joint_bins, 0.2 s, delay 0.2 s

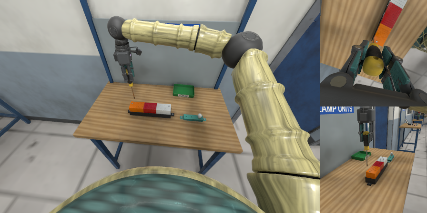R joints 104 4 89 84 -77 -92 -17, 696 242 277, 1 0 -100, -99 -13 -1, 32. Torso joints 668. Camera 129 8 656, 68 7 -73, 10 -99 0

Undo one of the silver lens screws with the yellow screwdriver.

132 127 123 129 133 132 197 53 128
